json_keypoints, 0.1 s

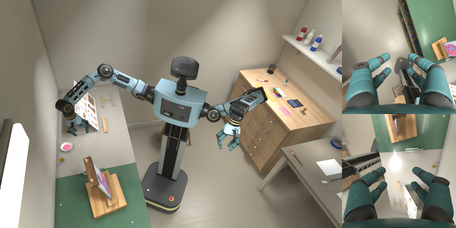R 412 -504 468, -14 21 -97, 52 -82 -25, 54, tips 19 -35 131, 19 35 131, -19 35 131, -19 -36 131. L 338 333 677, 31 0 -95, 26 -96 9, 36, tips 19 26 131, 19 -26 131, -19 -26 131, -19 26 131. Base. Camera 1146 193 1589, -70 -15 -70, -32 94 12
{"right": {"points": [428.6, -529.0, 584.1, 393.1, -473.4, 477.2, 431.2, -534.1, 458.6], "thumb": [18.8, -34.8, 131.2], "index": [18.6, 35.4, 131.1], "middle": [-18.6, 34.9, 131.2], "ring": [-18.6, -35.5, 131.4]}, "left": {"points": [300.9, 333.3, 791.1, 345.1, 306.3, 679.4, 330.9, 359.8, 674.6], "thumb": [18.7, 26.1, 130.8], "index": [18.6, -25.7, 130.5], "middle": [-18.6, -25.7, 131.5], "ring": [-18.6, 25.6, 131.3]}, "base": [0.0, 0.0, 0.000]}

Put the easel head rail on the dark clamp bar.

{"right": {"points": [429.6, -527.5, 584.2, 393.9, -472.0, 477.3, 432.1, -532.9, 458.7], "thumb": [18.8, -35.7, 131.1], "index": [18.6, 35.6, 131.1], "middle": [-18.6, 35.1, 131.2], "ring": [-18.6, -35.5, 131.5]}, "left": {"points": [302.3, 334.9, 790.4, 346.5, 307.4, 678.6, 332.1, 361.6, 673.8], "thumb": [18.7, 26.3, 130.7], "index": [18.6, -26.8, 130.5], "middle": [-18.6, -25.6, 131.5]}, "base": [-39.5, -10.9, -0.111]}
